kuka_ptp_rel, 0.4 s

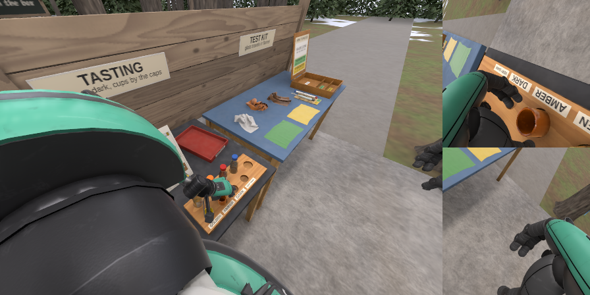R joints 81 48 -71 107 -120 79 -131, 520 -135 422, 0 0 -100, 99 14 0, 50, tips 15 14 124, 24 79 125, 6 79 126, -10 40 66, -21 39 59. L joints 39 80 -101 124 -16 -40 76, 283 275 75, 10 20 -97, -90 43 -1, 54, tips 15 -12 125, 24 -81 126, 6 -82 126, -10 -40 66, -22 -39 60. Torso joints 456. Base. Head 45 45. Camera 58 57 697, 50 50 -71, 71 -71 0

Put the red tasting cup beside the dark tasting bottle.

R: PTP_REL {A1 -0.01, A2 -0.03, A3 -0.01, A4 -0.09, A5 0.01, A6 -0.03, A7 -0.05}
R: GRIP(50.3)
L: PTP_REL {A1 4.67, A2 6.65, A3 3.95, A4 9.00, A5 13.86, A6 -2.72, A7 -9.99}
